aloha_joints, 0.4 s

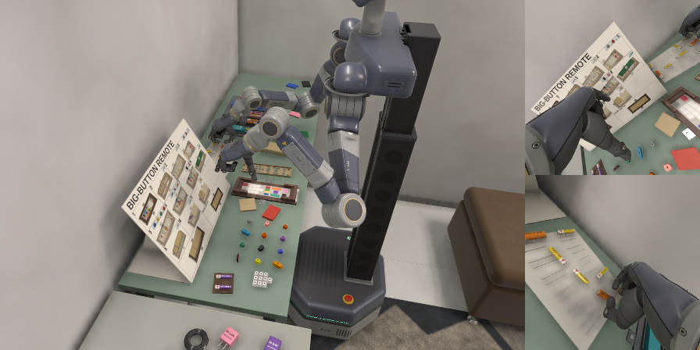R joints 19 30 -56 91 6 -74 30, 544 -55 29, 3 0 -100, 98 20 2, 6, tips 17 32 107, 18 62 108, 6 44 74, -10 40 66, -21 39 59. L joints 93 51 -61 126 63 -94 5, 389 328 204, 1 0 -100, -99 10 -1, 72, tips 15 12 123, 15 -106 124, 6 -44 74, -10 -40 66, -22 -39 60. Torso joints 577. Base. Camera 164 1177 915, 13 -76 -63, -98 -19 3
[1.631, 0.884, -1.064, 2.198, 1.094, -1.644, 0.090, 0.75, 0.015, 0.012, 0.123, 0.015, -0.106, 0.124, 0.006, -0.044, 0.074, -0.010, -0.040, 0.066, -0.022, -0.039, 0.060, 0.330, 0.530, -0.981, 1.591, 0.101, -1.285, 0.518, 0.07, 0.017, 0.032, 0.107, 0.018, 0.062, 0.108, 0.006, 0.044, 0.074, -0.010, 0.040, 0.066, -0.021, 0.039, 0.059, 0.577, 0.000, 0.000, 0.000]

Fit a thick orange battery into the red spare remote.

[1.632, 0.884, -1.064, 2.198, 1.094, -1.644, 0.090, 0.75, 0.015, 0.012, 0.123, 0.015, -0.106, 0.123, 0.006, -0.044, 0.074, -0.010, -0.040, 0.066, -0.021, -0.039, 0.059, 0.342, 0.505, -0.986, 1.572, 0.086, -1.247, 0.508, 0.07, 0.017, 0.031, 0.106, 0.017, 0.062, 0.107, 0.006, 0.044, 0.073, -0.010, 0.040, 0.066, -0.021, 0.039, 0.059, 0.576, 0.000, 0.000, 0.000]
